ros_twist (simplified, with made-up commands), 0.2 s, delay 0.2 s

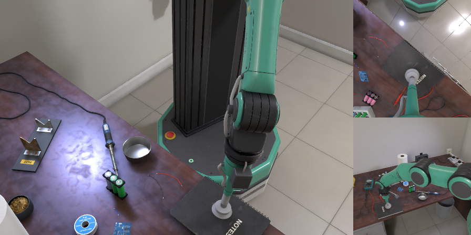R 512 -421 37, 3 -17 -99, 50 86 -13, 40. Camera 777 -700 706, -60 37 -71, 53 85 -1

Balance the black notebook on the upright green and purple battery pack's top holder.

twist: {linear: {x: -0.004, y: 0.003, z: -0.045}, angular: {x: -0.02, y: -0.03, z: 0.00}}
gripper: {position: 0.040}
